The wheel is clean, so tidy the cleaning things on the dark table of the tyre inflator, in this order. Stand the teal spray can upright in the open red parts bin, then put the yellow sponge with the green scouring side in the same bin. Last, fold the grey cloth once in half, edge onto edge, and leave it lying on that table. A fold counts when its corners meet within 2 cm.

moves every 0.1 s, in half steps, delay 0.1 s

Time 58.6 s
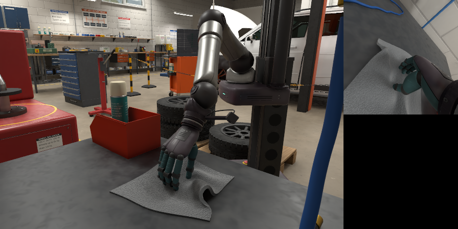C515 R504581393496600503439500421067t515506626i521591626m503585626r487589623l470590609e535474484

Rt500477495i500515497m503524495r501508498l502507497
Rt501484495i500500499m502517496r500505499
R502506504501500498500t500495499i500495502m501507499r500501500
Rt500516504i500489503m499492502r500496500l500497502
Rt500528505i500485503m499484503
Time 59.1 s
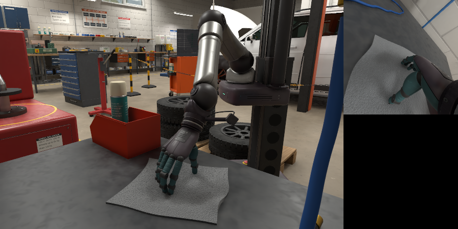C515 R504581393497600502439500421096t515487623i521604624m505605623r488596622l472597606e535475484

R504508505t500508502i500494501m499493503r500502500l500501500
R502510504t501507501i500496501m499497501r500499500l500499501
Rt502512501i500493501m500497501r500497500l501497501
R501510506m500496500
Rt501508500i500495500m500498500
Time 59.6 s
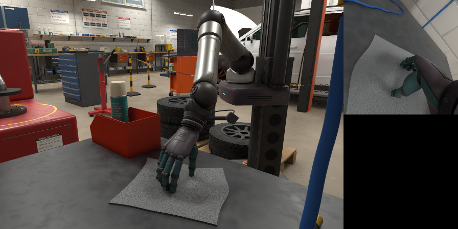C515 R504581393497600503439501421075t514504625i521593626m504593625r488592622l473593608e535475484

R501510506t501503500m500499500r500498500l500499501
Rt501500500r500497500l500498501
Rt501500500m500499500r500496500l500497501
Rt501500500
Rt501499500i500499500
R501506506
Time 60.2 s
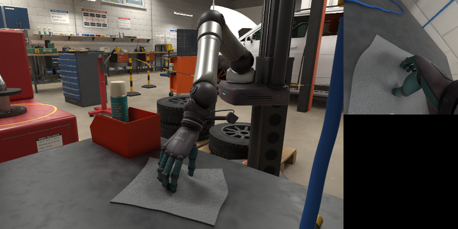C515 R504581393497600503439501421073t514504625i521592626m504592625r488587622l473589609e534475484

R503496507t501498500r500502500l500502499
R501484506t501497499i500501500m500501500r500505500l500504499
R502470504t500497499r500506500l500504499
R502458501
R502458501t500499500l500501499
R501466503
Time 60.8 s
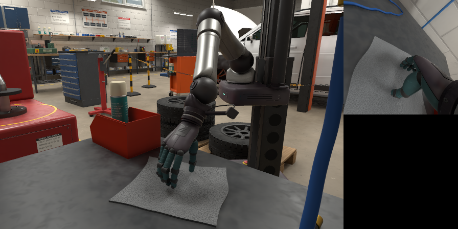C515 R504576394497600503439501421077t515501624i521593626m504593625r488593622l473593608e534472487

hold
hold
R502494501
hold
hold
hold
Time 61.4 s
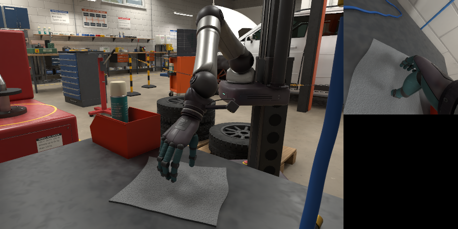C515 R504573394497600504439501421077t515501624i521593626m504593625r488593622l473591609e534470488

R502498501
Rt500504500i500498500m500496500r500497500l499500500
R502498501500498500500t500505500i500496500m500495500r500495500
R502500501500494500500
R502502501500488500500i501500500m500499500
R502504501500480500500t500509500i500497500m500498500
R503508499500470500500t500501500i500498500m500499500
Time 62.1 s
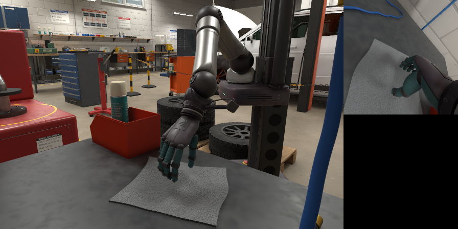C515 R504574394497600504442501419068t515506624i521590626m504588625r488589622l473588609e532471489

R503510499499464502500t500498500
R500512500499462502500
R501510498499462502500t500498500
R503514499499470502500
R502518501500478500500e475530507
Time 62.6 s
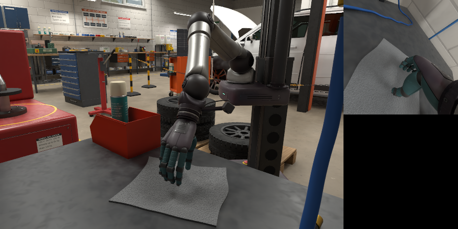C515 R504576393496600503463501407066t515506624i521588626m504587625r488588622l473588609e523477494

R502524501e488524499
R502524501e495520494
R502518501e497516493
R502510501
hold
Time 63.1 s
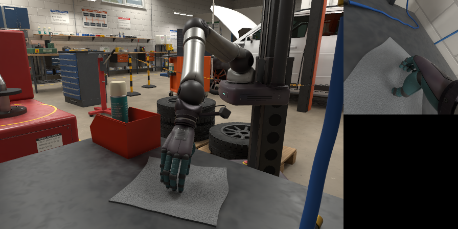C515 R504581393496600503470501405066t515506624i521588626m504587625r488588622l473588609e521480493

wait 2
R501502503i500501500
R501504503
hold
R501506503
R502506504502502501500
R504506505502504501500
R506504509502508501500
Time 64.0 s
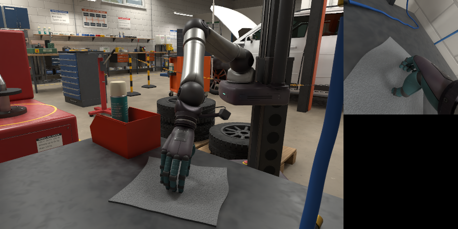C515 R504581393496600502470500405066t515506624i521587625m504587625r488588622l473588609e521481493

R508506513503512499500
R510506517503518499500
R512506521501522498500i500499500
R516506523500526500500t501499500
R516506526501526498500i500497500
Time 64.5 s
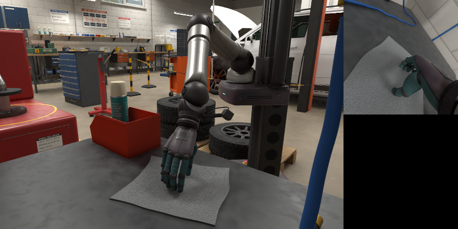C515 R505581395496600502460500408068t514506624i521590625m504588625r488588622l473588609e528474490

R518506527503528499500
R516506526503528499500i500497500
R516506526502528501500i500497500m499500501
R516506526502528501500t501499500
R516506526502526501500i500497500
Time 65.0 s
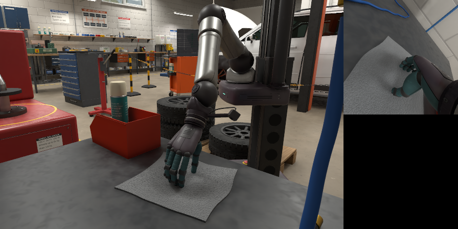C515 R508581399496600503444500417067t515506624i521588625m504588625r488588622l473589609e539468485

R514508522501522498500
R512508518501516498500
R508508513501512498500
R508508510m501499500
Rt501499500i500501500
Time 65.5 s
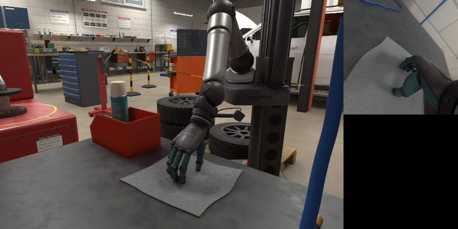C515 R510581402496600503434500425067t515506624i521586625m503589625r488588622l473589609e544466484

hold
hold
hold
R504498505m500498500
R504488505i500501501
R502484504500494500500
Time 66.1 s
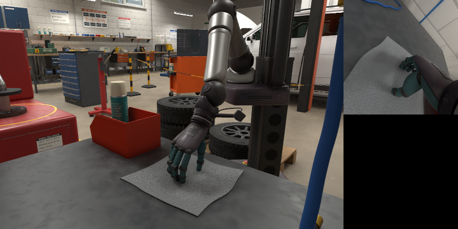C515 R510581403497600504433501425068t516505624i521588625m504588625r488588622l473589609e544465484

R502482501500486500500t500501500
R500492500500486500500
R502506501500488500500m500501500
R502514501t499500500
R502516501
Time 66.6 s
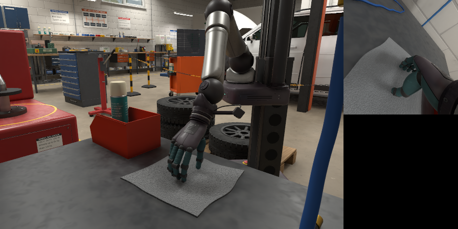C515 R510580403496600504439501421067t516506624i521588626m504588625r488588622l473589609e541465486

R502510501
Ri500500499
hold
R503506502
hold
hold
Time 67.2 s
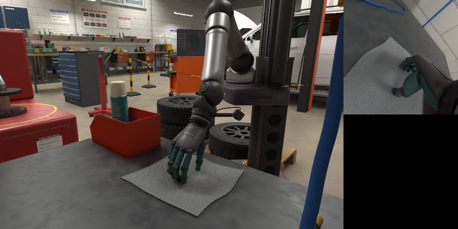C515 R510581403496600503439500420067t515506624i521588625m504588625r488588622l473589609e542466485

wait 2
Ri500500501m500500501
hold
R504506501t500506500i500494500m500495500r500495500l500497500
R508508498i500496500l500497500
R511506498i500496500m500495500r500495500l500498500
R511506498t501505500i500495500m500495500r500495500l499501499
R511506498t501505500l499503498
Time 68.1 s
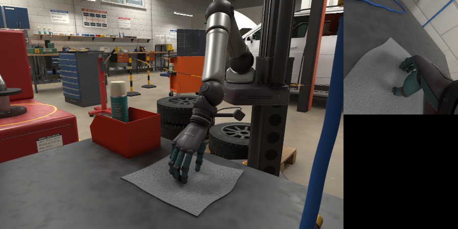C515 R510581402496600503440500420059t514510624i520585625m504583625r488583622l474583611e542466485

R511508498t501501500i501500500m501500500r500496500l499506498
Rt502513499i501494500m500497500r500496500l499508498
Rt503525496i500488499m500494499l499507498
Rt503533493i500482498m500490498r500497500l499504499
Rt502524494i500484498m500490498r500495500
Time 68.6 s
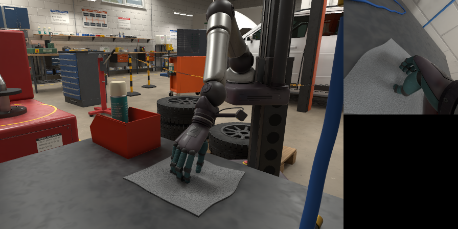C515 R512581401496600503440500420043t515521623i521579625m504579625r488577622l473588610e542466484

Rt500506499i500491499m500493500r500492500
Rt499495503m500495501r500491500
R502504504t499492503i500500501r500492500l500501500
Rt499493503
Rt500494502i500502502m500499501r500497500
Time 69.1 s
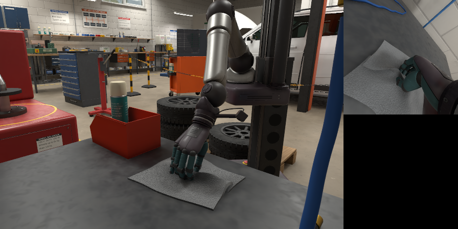C515 R512581401496600503440500420015t516535622i520564623m504567624r488566622l472589609e542466484

Rt500495502
Rt500499501i500501501m500498500r500498500
R506506502500504500500t501507498i500497499m500496499
R509506497500508500500t501515495i500493498m500494498r500498500
R515504493500510500500t502515495i500493498
R516504491500510500500m500497499r499498500
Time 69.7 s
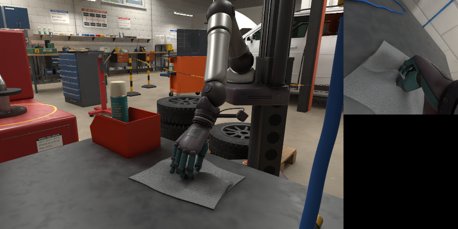C515 R512581401496600503438500422005t516541621i520560623m504562623r488562622l472589609e544466483

R518504491501508498500i500496500m500497500
R516504491r500498500
R517504490t500506498i500496499r500498500
R516506491t500507498i500495499m500497500r500497500
R515506493
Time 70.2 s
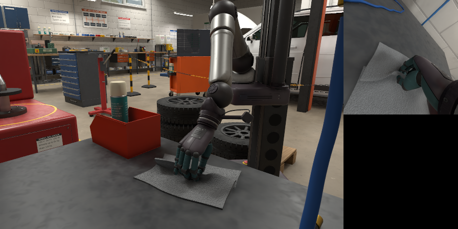C515 R515581398497600504435500424001t517543620i520558623m504560623r487560622l472589609e545467482

R512506496
Rt500508497i500494498m500497499r500498499
R507506500500500500500t500509497
hold
hold
